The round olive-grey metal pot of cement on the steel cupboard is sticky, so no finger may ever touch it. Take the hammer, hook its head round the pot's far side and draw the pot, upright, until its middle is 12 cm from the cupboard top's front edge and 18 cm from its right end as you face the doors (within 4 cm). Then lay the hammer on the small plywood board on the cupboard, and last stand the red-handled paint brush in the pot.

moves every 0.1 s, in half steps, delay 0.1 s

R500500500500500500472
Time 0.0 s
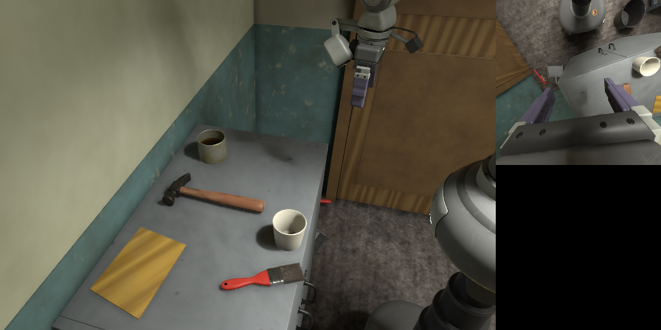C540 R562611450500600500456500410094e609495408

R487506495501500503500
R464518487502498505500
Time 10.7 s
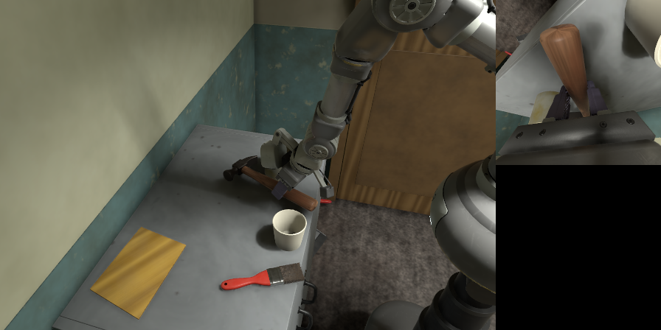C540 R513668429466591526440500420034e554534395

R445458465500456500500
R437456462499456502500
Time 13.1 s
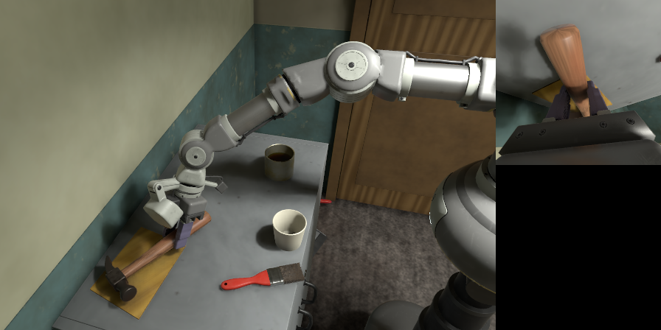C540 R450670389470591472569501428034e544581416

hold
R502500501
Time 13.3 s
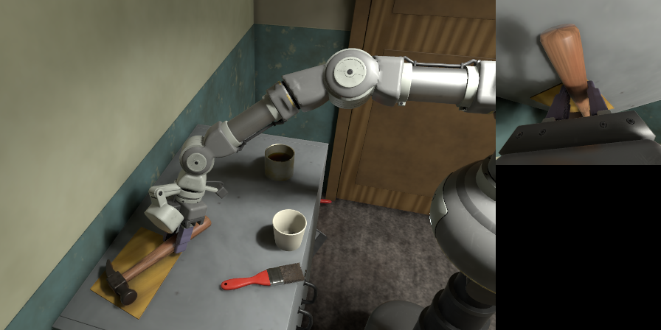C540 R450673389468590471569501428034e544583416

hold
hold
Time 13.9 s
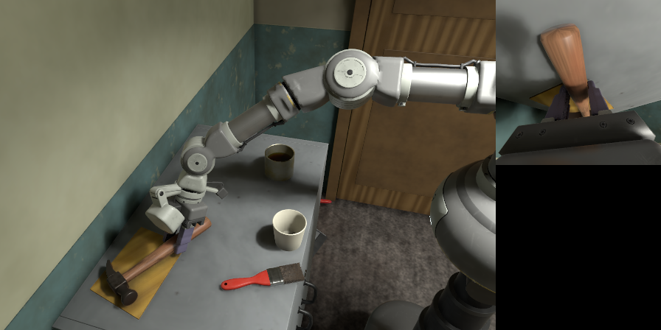C540 R450673389469590471569501428047e544584416

R500500500
hold
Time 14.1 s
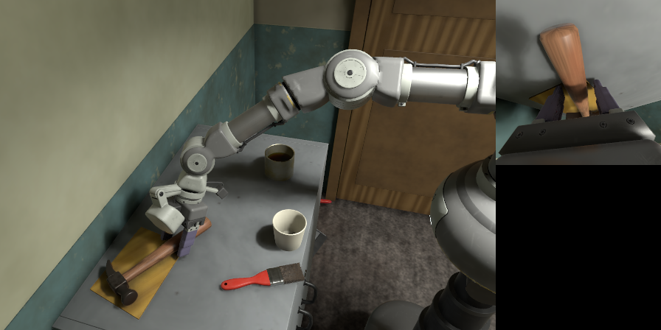C540 R450673389469591471570501428056e544584416

hold
hold
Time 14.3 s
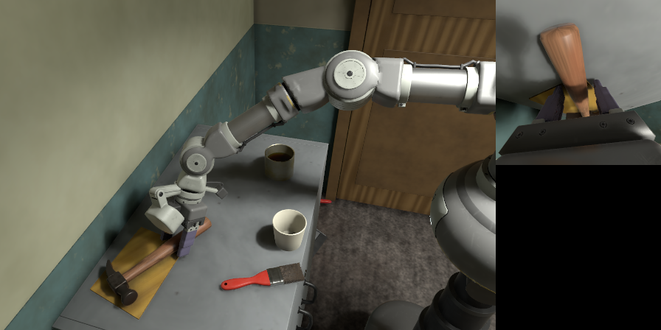C540 R450673389469591471570501428056e544584416

R505478504
R510454508
R517422511501502498500
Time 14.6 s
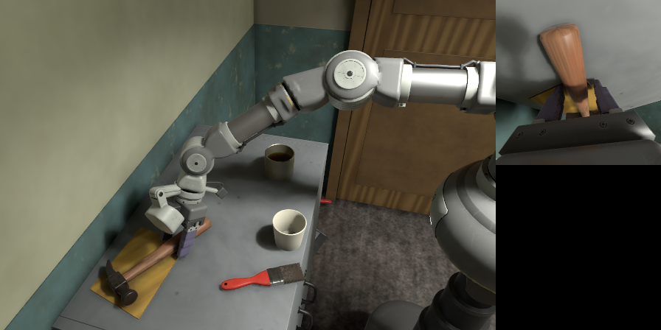C540 R450673389469591471570501428056e544583416

R527410508502504494500
R539414491505512485500e512406502
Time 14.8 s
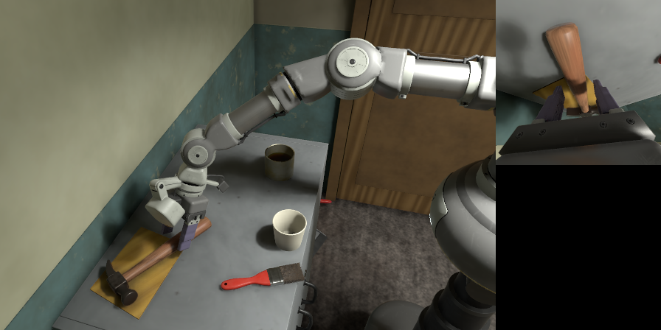C540 R452665390469591471569501428056e546573419

R550432474511518476500e505414474
R556456459515524469500e498430448
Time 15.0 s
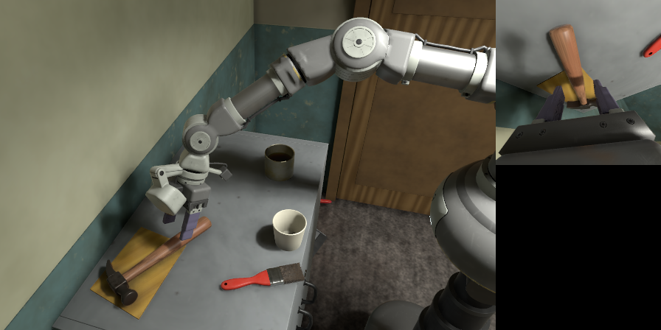C540 R454658390471592473568500426056e546568420

R556474450517526466500e495448432
R558486447517526466500e490466428
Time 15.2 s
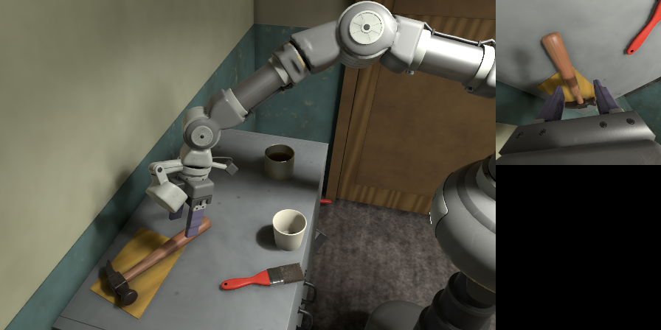C540 R460653385479596480560497420056e546559413

R558488447517526466500e490478428
R558490447519526466500e490488428
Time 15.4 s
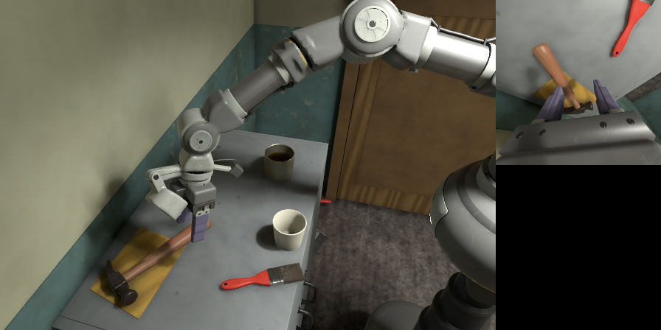C540 R464653382486598485555495417056e546558410

R556492446519526466500
R553500447519526466500
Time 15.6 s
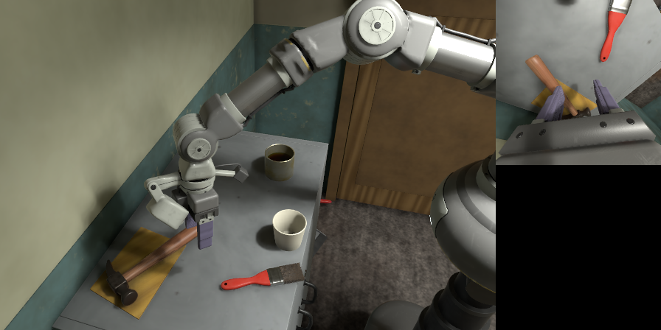C540 R469651377495599491548494412056e545556404

R552508451517526466500
R547522458517526466500
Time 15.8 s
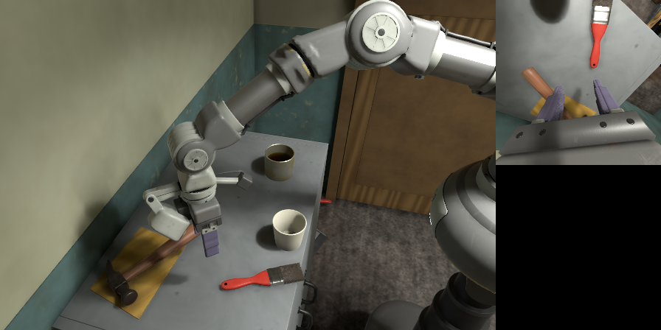C540 R474651373504600496540495408056e544556398

R544532461516526468500
R535536468515522471500
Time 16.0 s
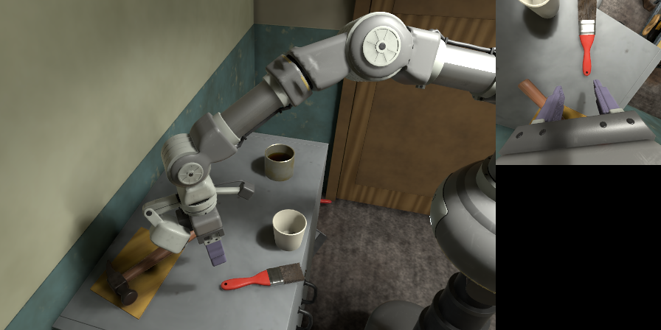C540 R479653368517599501530496405056e542563389

R528534476513518477500
R517522487507510486500
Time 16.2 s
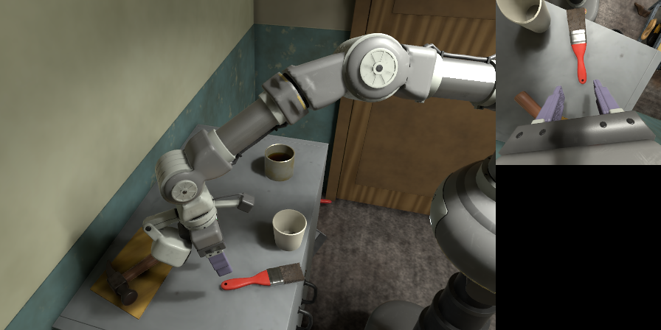C540 R482657365526597504523498403056e541569385

hold
hold
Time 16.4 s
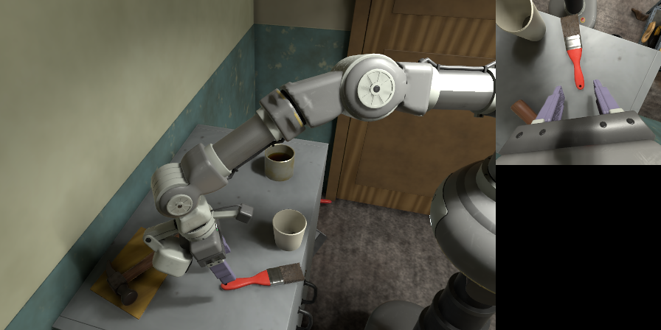C540 R483659364530595506519500402056e541571384

R500500500500500500500
hold
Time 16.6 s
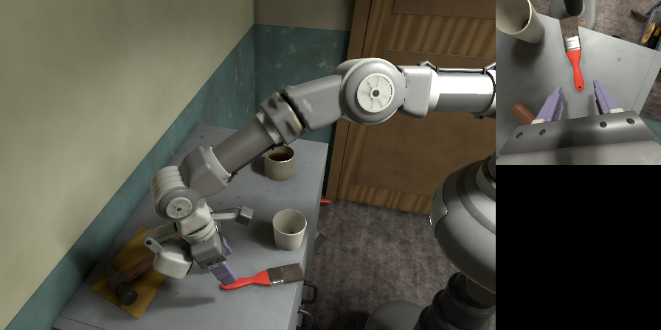C540 R484659364530595506519500402056e541571384

R500500500
R502502501
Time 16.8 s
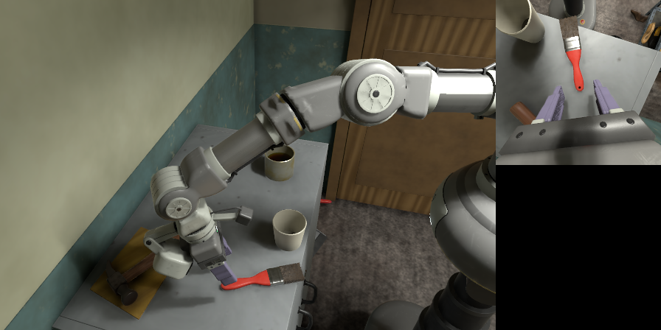C540 R483659364530595506519500402056e541572383

R504512501
R508528503
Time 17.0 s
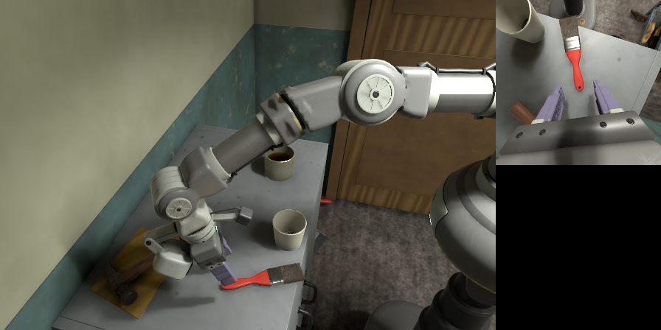C540 R483659364530595506519500402056e541572383

R513546505
R515558505
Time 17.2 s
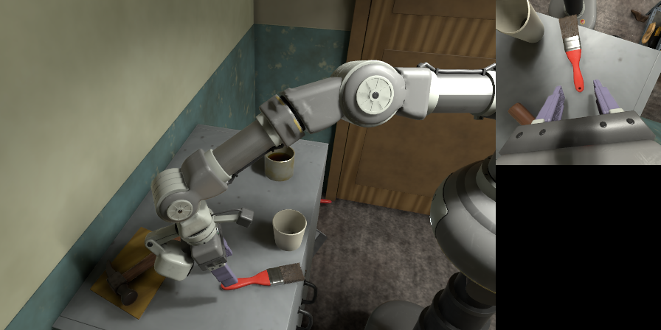C540 R484661364530595506519500402056e541573384

R516558504
R516552504502502501500
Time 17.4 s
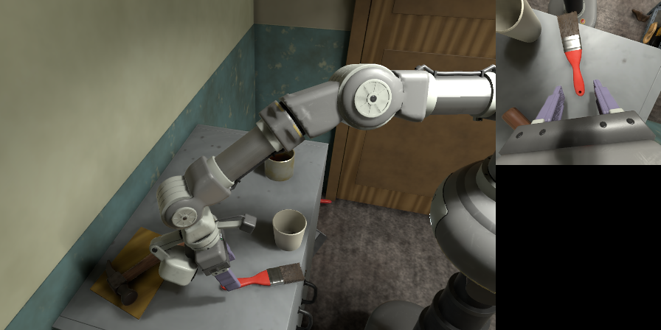C540 R485666364531595506519500402056e540574384

R512540502
R508526503
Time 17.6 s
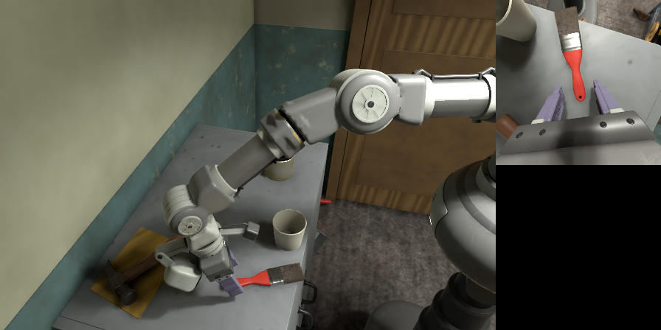C540 R487672365531595506519500402056e540577384

hold
R502504501
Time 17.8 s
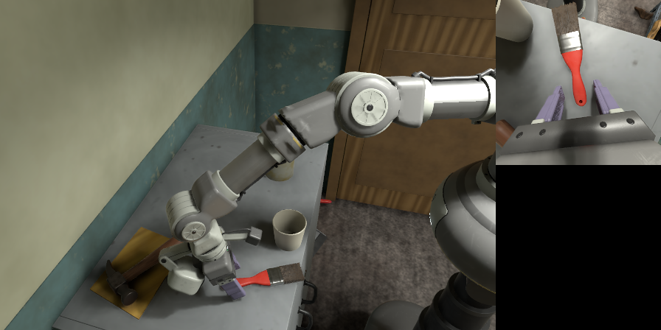C540 R487674365530595506518500402056e540578384

hold
hold
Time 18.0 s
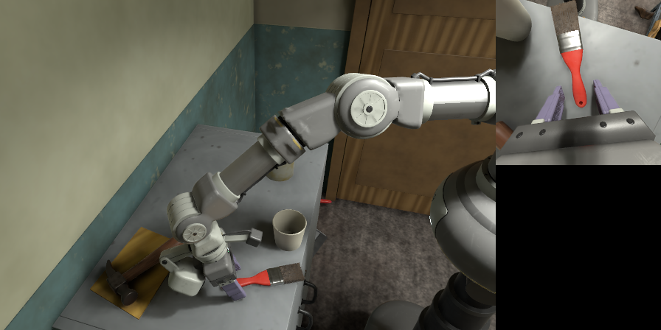C540 R487675365530595506519500402056e540578384

R503500499500500500460
R503500499500500500460
R500498500500500500460
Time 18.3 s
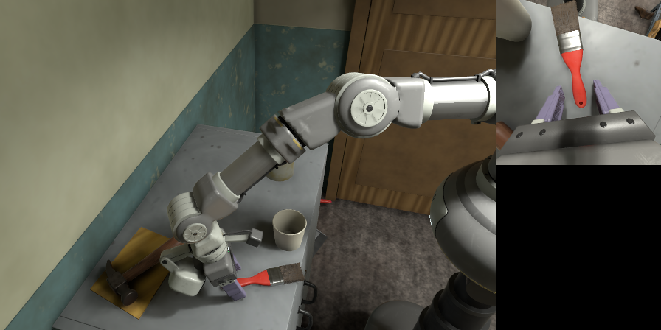C540 R488675365530595506518500402056e540578384

R500498500
hold
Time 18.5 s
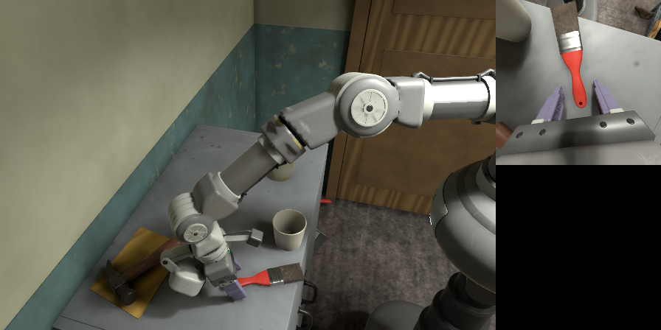C540 R488675365530595506518500402055e540578384

R502500501500500500460
R500500500500500500476
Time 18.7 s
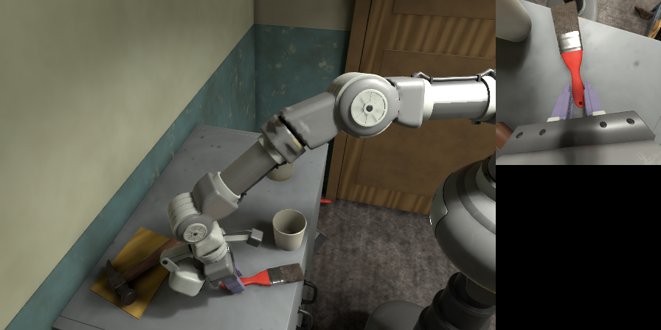C540 R488675365530595506518500402024e540578384

hold
hold
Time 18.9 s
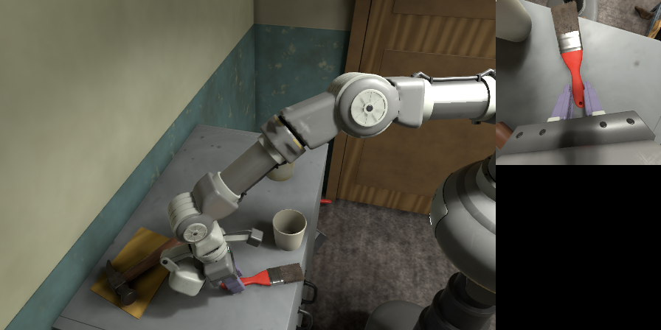C540 R488675365530595506518500402024e540578384

hold
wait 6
R502484501
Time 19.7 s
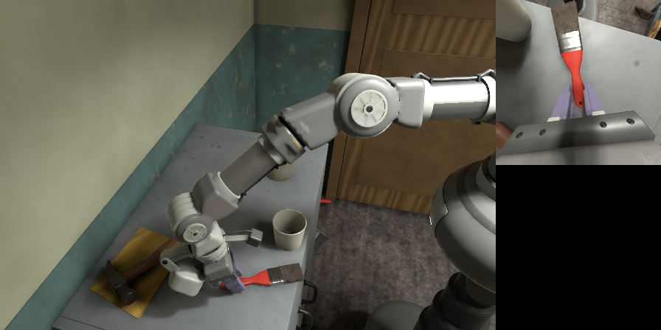C540 R488675365530595506518500402023e540578384

R503464503
R502436505
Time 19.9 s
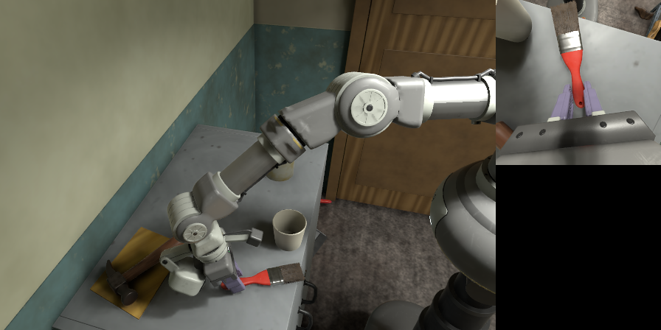C540 R488674365530595506519500402023e540578384

R502420507
R502412507
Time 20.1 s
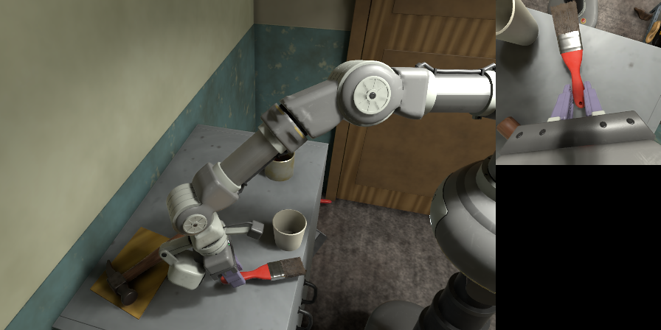C540 R488666366530595506519500402023e541570386

R504410508500500500500e511434521
R504406512497500508500
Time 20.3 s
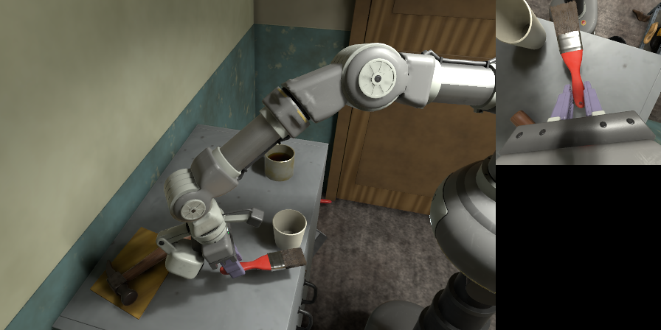C540 R488658366530595506519500402023e542564387

R505400521496500516500
R505394532495500526500
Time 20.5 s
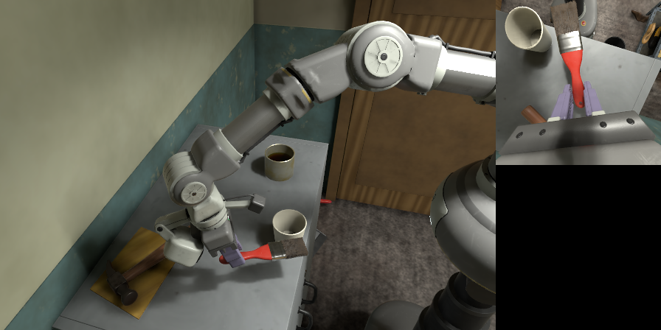C540 R488652367527596505519500402023e543560389

R507390539493500536500
R508394543491500542500
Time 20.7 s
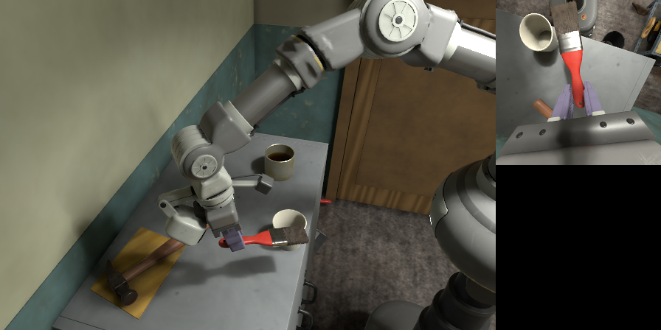C540 R489642370519598504519500402023e546549393

R509400550491500543500
R512414560491502543500
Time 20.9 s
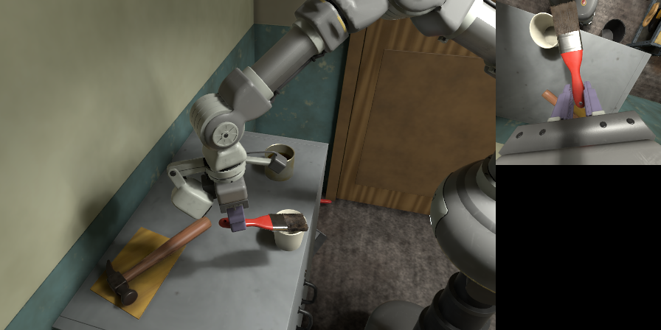C540 R489631375502600501519500402023e557530400

R517428570492502544500
R524448581492502544500
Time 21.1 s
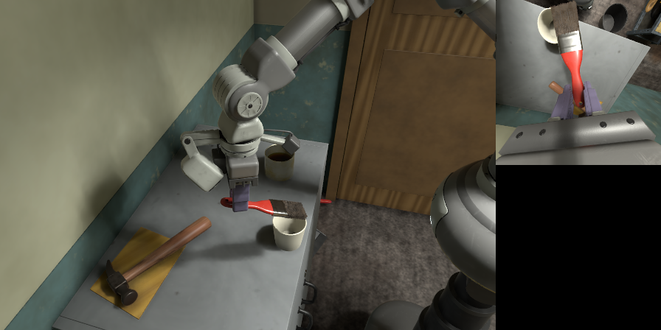C540 R491624381488599498518500402023e566520404

R527464591493500542500
R529482600493500542500
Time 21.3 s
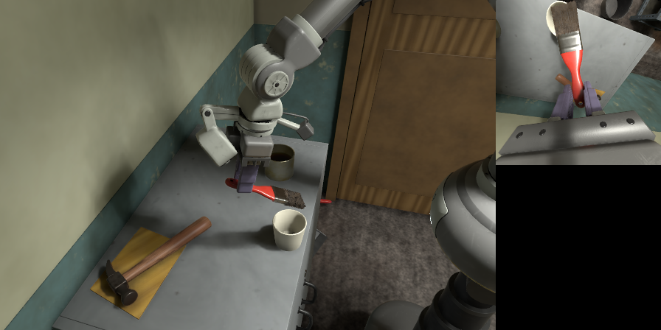C540 R492621386478597496518501402023e570516406

R529492606493500542500
R532496610492500544500
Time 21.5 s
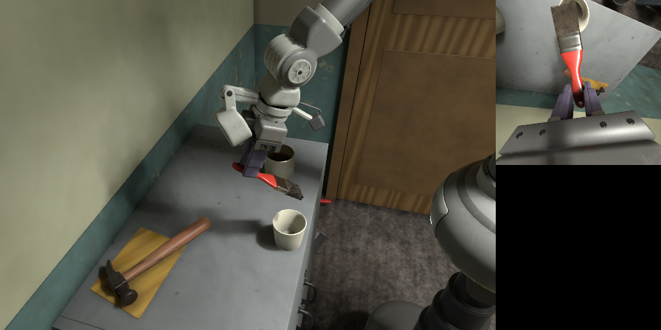C540 R495620395465594494518501402023e577511410

R532496610491502543500
R532496610491502543500
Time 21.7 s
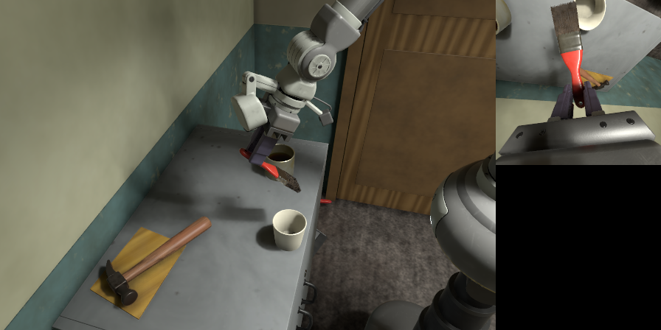C540 R499619408450586492518501402023e587508419

R532496610492502544500
R533496608492500546500e567526608
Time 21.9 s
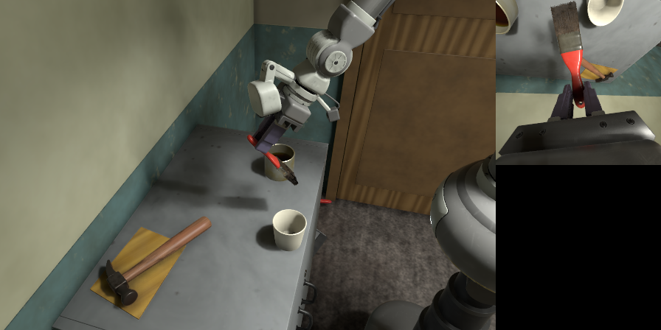C540 R501619417439578490517501401023e592509427

R535496609492500546500e572540613
R535494609490500545500e578552618
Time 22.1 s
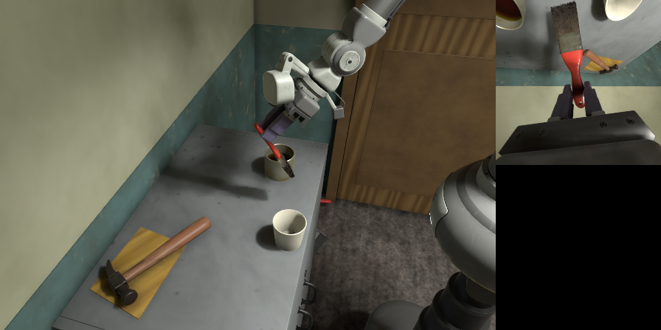C540 R504619425431571489517501401023e595510432

R536494611492500546500
R535494613492500546500
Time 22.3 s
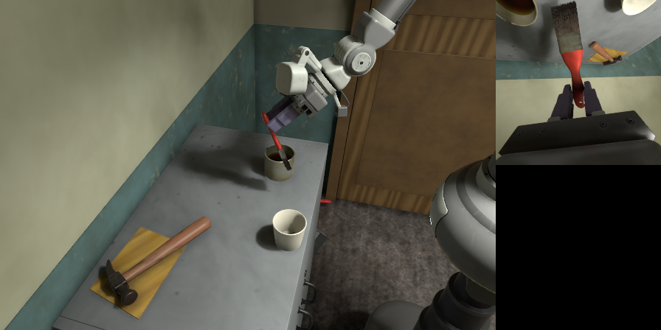C540 R507618434421560487517500401023e602514442

R536494611492500544500
R534494600492500540500
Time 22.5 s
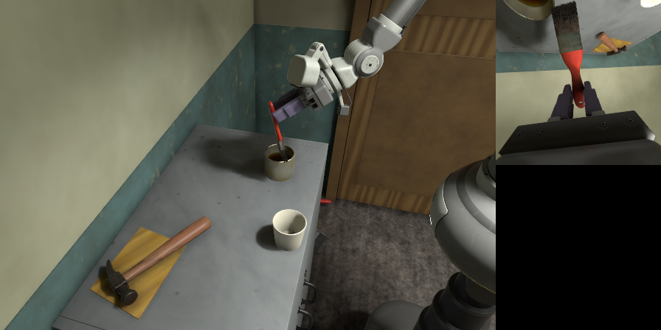C540 R510618444414548485517501401023e610520452

R528496581493500531500
R518498549495500519500
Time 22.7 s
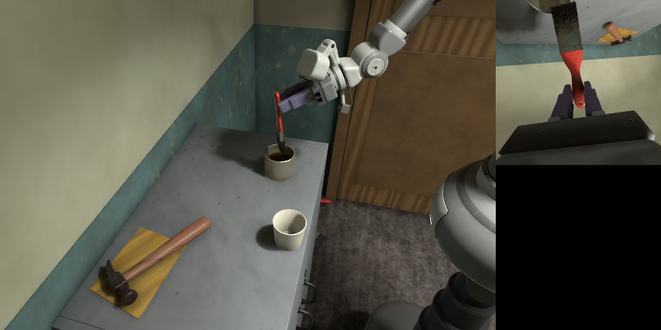C540 R513617453409537484517500401023e618527461

hold
hold
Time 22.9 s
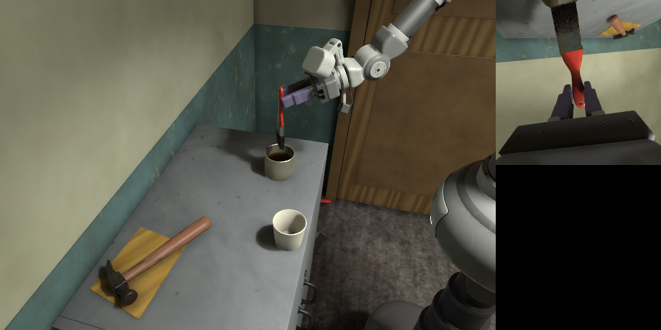C540 R515617457407532484517500401023e623532465

hold
hold
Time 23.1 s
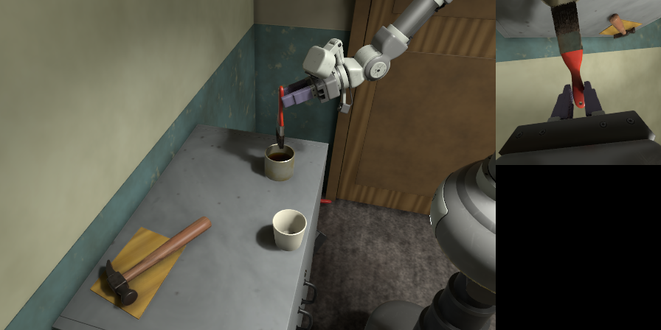C540 R515617457406531484517500401023e624533466

R500514500502502501500
R500532500
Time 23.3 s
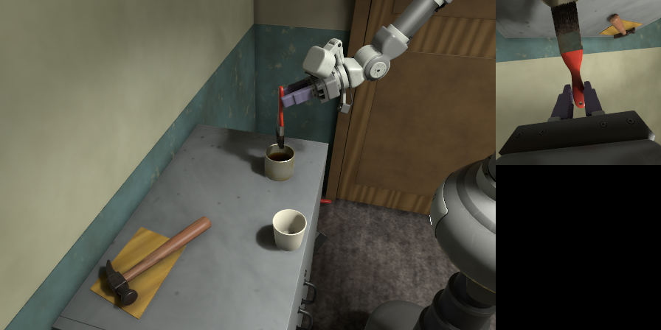C540 R515617457407532484517500401023e623533466

R498552499
R497564501
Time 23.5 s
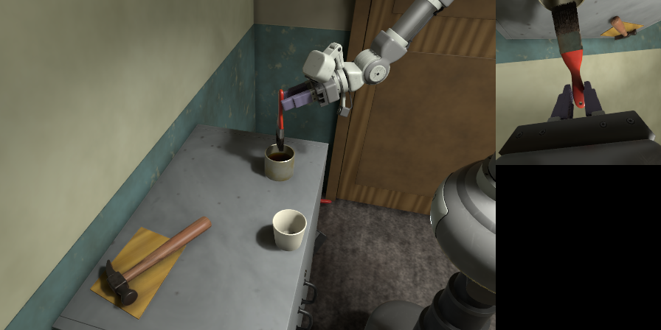C540 R515620457406531485516500401023e623535466

R500572500
R499572502
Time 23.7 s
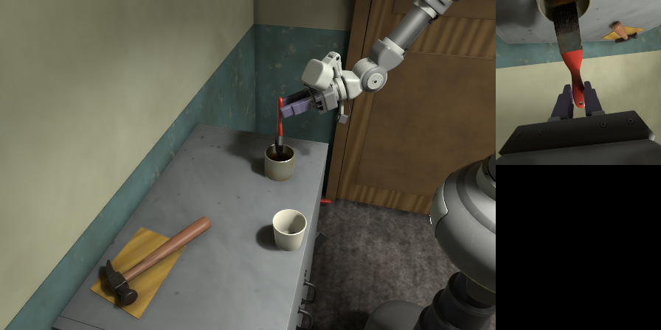C540 R514626458406531485516500401023e621539469

R500564500
R500552500
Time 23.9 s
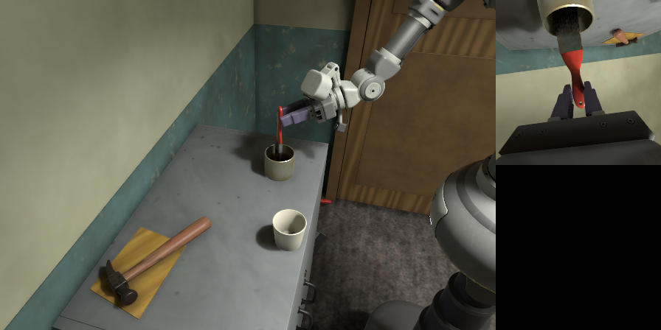C540 R514634458406531485516501401023e618547472

R502538501
R502524501
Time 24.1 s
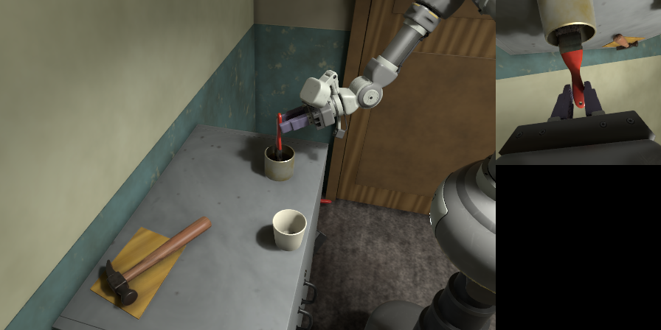C540 R514638458406531485516500401024e618550473

R500512500
hold
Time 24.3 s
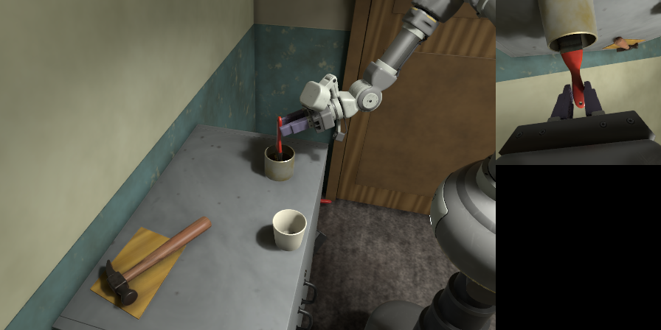C540 R514639458406531485516500401023e617551474

hold
R501502498500500500531
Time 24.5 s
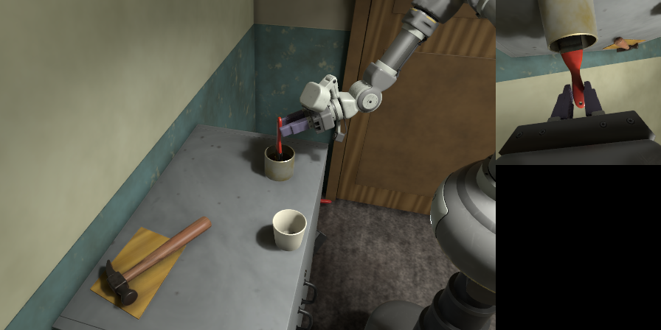C540 R514639458406531485516501401023e617552474

hold
hold
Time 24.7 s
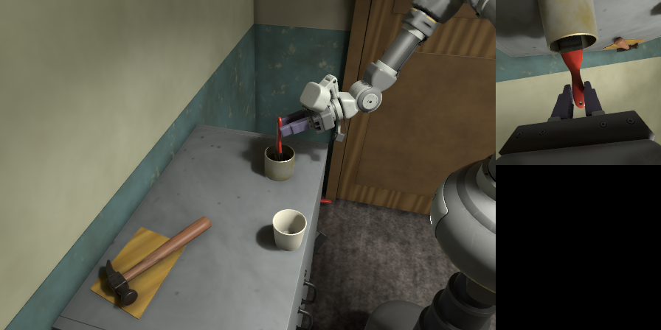C540 R515639458406531485516501401023e617552474

hold
hold
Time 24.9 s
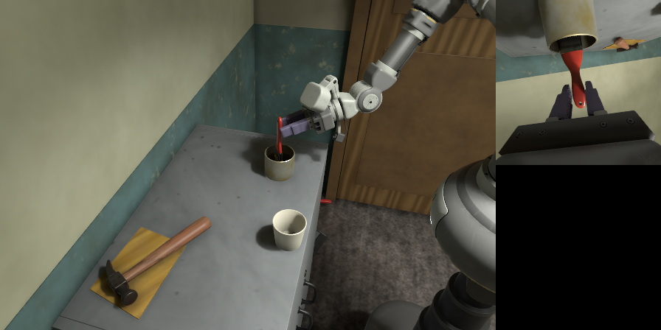C540 R515639458406531485516501401038e617552474

hold
R500498500
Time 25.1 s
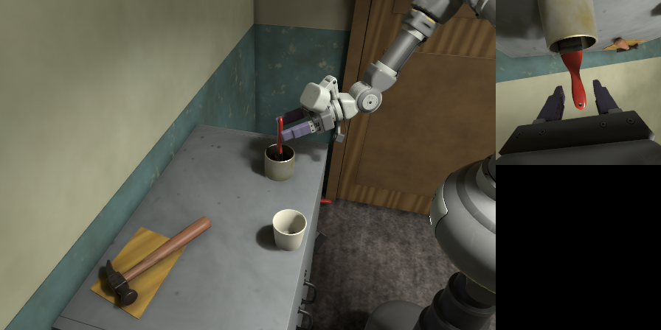C540 R515640458406531485516501401054e617552474

hold
hold
